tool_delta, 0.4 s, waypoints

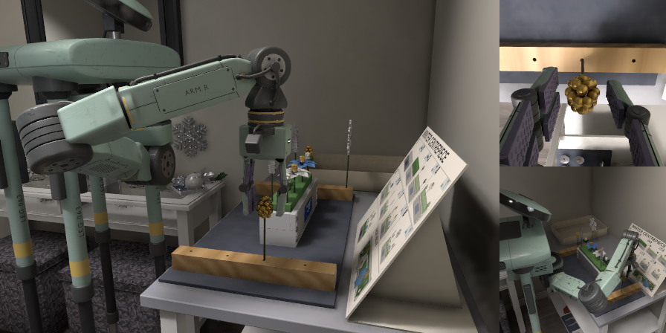R 22 226 675, -3 100 1, 95 3 -31, 46. Base. Camera 383, -1 22 98, 100 3 0

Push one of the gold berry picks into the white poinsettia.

R500500500500500500470 B500500500
